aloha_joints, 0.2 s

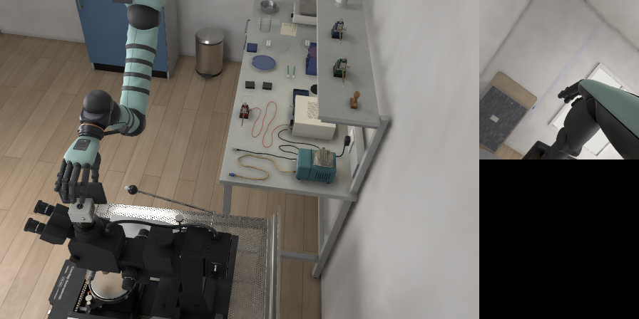R joints 3 43 106 0 -81 0, 685 -21 645, 51 -3 -86, 86 -4 51, 96, tips 13 -14 122, 26 106 124, 5 106 125, -16 106 122, -39 100 104. Torso joints 573. Base. Camera 1340 357 1548, -67 1 -75, -6 100 6
[0.052, 0.747, 1.851, -0.001, -1.415, -0.004, 1.00, 0.013, -0.014, 0.122, 0.026, 0.106, 0.124, 0.005, 0.106, 0.125, -0.016, 0.106, 0.122, -0.039, 0.100, 0.104, 0.573, 0.000, 0.000, 0.000]

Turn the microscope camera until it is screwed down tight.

[0.014, 0.758, 1.819, 0.162, -1.383, -0.149, 1.00, 0.017, -0.011, 0.123, 0.026, 0.106, 0.124, 0.005, 0.106, 0.125, -0.017, 0.106, 0.122, -0.039, 0.102, 0.104, 0.573, 0.000, 0.000, 0.000]
